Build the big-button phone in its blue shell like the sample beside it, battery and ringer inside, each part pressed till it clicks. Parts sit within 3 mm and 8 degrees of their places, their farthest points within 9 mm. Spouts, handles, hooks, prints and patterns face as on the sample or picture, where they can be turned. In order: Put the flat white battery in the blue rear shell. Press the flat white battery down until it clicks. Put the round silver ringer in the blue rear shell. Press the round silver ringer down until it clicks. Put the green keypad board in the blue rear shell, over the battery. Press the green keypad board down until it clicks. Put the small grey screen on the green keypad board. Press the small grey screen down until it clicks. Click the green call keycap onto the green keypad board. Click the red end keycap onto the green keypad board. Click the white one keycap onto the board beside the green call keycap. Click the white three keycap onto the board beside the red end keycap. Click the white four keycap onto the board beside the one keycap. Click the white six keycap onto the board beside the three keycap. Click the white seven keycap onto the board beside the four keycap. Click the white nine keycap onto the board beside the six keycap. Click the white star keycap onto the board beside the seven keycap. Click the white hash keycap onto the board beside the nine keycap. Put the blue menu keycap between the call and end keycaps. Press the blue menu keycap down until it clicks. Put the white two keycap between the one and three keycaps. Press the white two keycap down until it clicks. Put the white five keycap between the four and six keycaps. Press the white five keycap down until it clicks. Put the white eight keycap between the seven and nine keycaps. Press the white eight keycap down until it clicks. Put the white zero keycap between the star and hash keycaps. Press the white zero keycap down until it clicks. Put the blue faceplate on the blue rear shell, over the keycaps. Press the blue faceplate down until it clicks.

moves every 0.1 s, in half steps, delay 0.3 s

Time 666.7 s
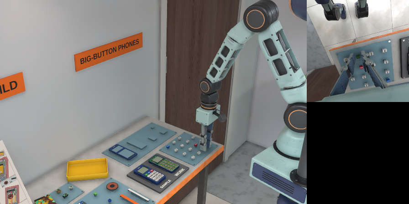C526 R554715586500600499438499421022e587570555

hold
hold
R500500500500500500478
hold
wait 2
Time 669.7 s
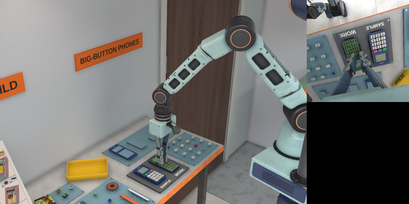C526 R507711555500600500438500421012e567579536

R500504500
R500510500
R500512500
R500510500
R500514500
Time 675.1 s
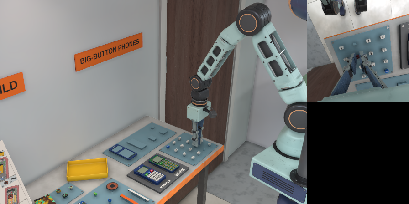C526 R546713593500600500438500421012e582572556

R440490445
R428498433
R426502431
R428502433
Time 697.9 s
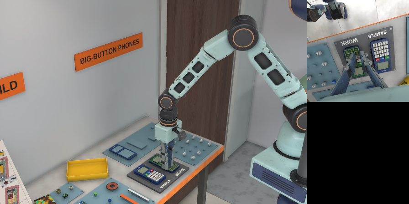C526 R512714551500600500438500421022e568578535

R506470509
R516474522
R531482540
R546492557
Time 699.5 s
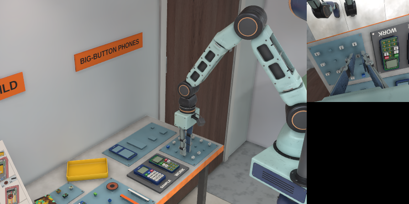C526 R532715575500600499438500421022e576574548

hold
hold
R500500500500500500478
hold
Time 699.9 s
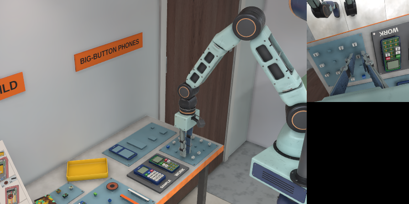C526 R532715575500600500438500421022e576574548

hold
hold
hold
hold
R500490498
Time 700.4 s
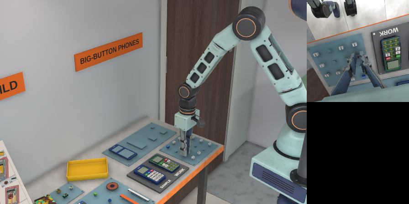C526 R532715575500600500438500421012e576574548

R498474498
R492464491
R480466477
R465476457
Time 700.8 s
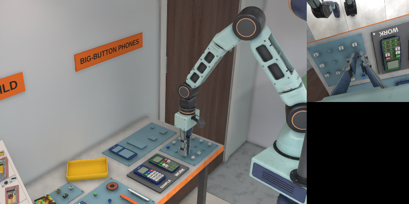C526 R532714575500600500438500421012e577573547

R450490439
R447502438
R457510448
R470512462
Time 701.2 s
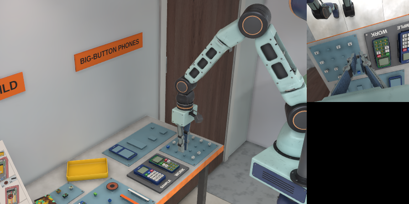C526 R526708568500600500438500421012e578572542

R482514477e483510484
R492512489
R498508498
R500504500
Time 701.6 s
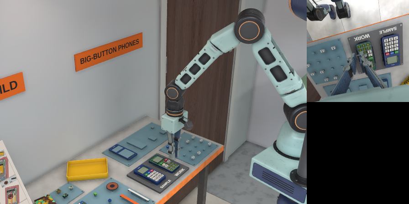C526 R518709558500600500438500421012e573575537

hold
hold
R500506500
R500510500
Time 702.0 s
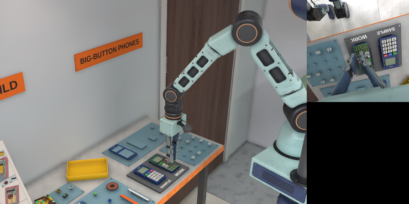C526 R517711558500600500438500421012e572575537

R500512500
R500510500
R500514500
R502518498
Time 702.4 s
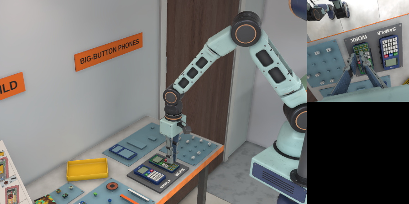C526 R517713558500600500438500421012e571576537

R502524498
R502532498
R504534497
hold
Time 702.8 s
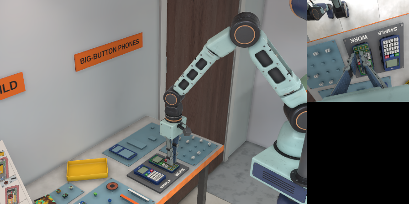C526 R517714557499600500438499421012e570577538

R502518500
R502504500
R502502500
hold
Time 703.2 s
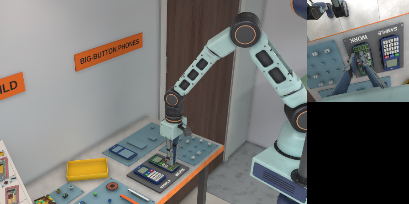C526 R517714557499600500438499421012e570577538

hold
R502500500500500498510
hold
hold
hold
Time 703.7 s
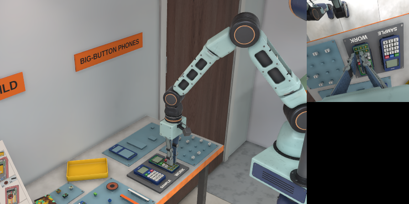C526 R517714557499600500438499421012e570577538

R498494500
R498480502
R500470512
R502470528
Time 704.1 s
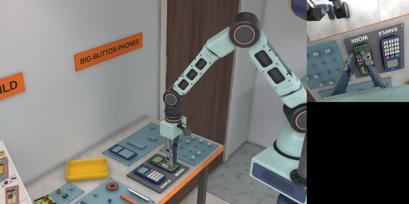C526 R518714557500600499438500421022e571577538

R506480550
R508492572
R507498584
R510502588
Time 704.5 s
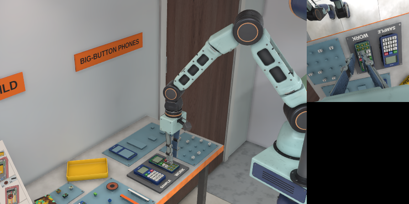C526 R518708562500600500438500421022e574574540

R510502586
R510500586
R509504580
R508514562
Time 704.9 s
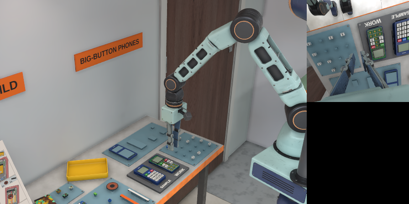C526 R520708579500600499438500421022e573576549

R505522542
R502526524
R500524512
R501522504
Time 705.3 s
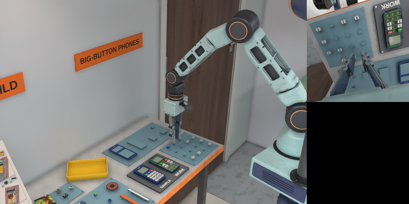C526 R522710595500600499438499421022e571580557

R500516500
R500508500
hold
hold
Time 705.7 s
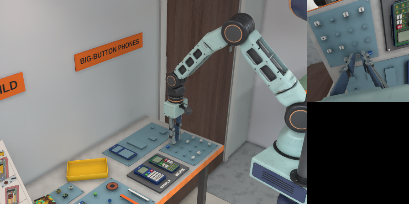C526 R522715597500600499438500421022e569583559

R502502500
hold
hold
hold
R500500500500500500478
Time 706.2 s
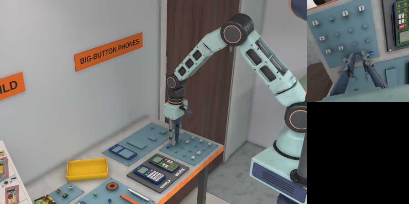C526 R522715597500600499438500421022e569583559

hold
hold
hold
hold
hold
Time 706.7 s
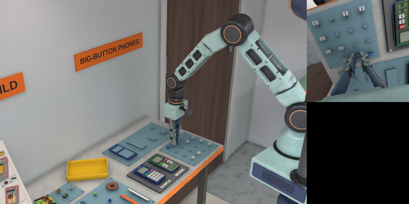C526 R522716597500600499438500421013e569583559

R500490500
R500474500
R500464486
R495464466
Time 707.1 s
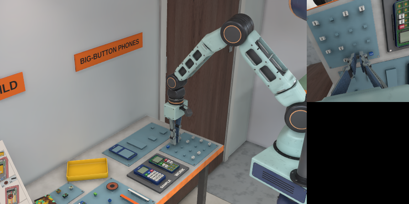C526 R522715597500600499438500421012e570582558

R490476439
R486490413500502500500
R483498397
R485500393
